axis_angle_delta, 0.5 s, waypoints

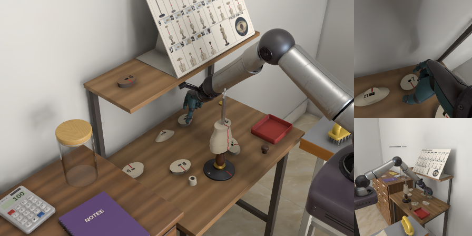R 760 -78 56, 21 23 -95, 74 -67 0, 51, tips 15 1 125, 15 91 126, 6 44 74, -10 40 66, -21 39 59. Base. Camera -146 976 1070, 54 -59 -60, -74 -67 0

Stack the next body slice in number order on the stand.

position: 1.2 -1.0 -2.2; rotation: -0.42 0.79 -0.44 0.1; gripper: 5.1; thumb: 0.0 0.0 0.0; index: 0.0 0.0 0.0; middle: 0.0 0.0 0.0; little: 0.0 0.0 0.0
base: 0.0 0.0 0.0
